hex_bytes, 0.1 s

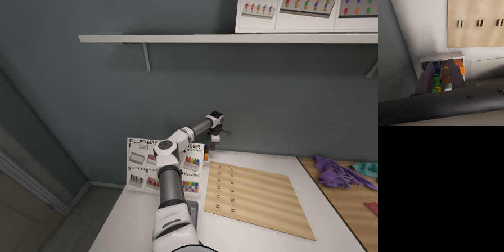R 156 587 603, 0 100 0, -4 0 -100, 27. Base. Camera 711, 0 57 82, 100 0 0

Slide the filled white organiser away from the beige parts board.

8047FB86F8027FF84AC06800800800
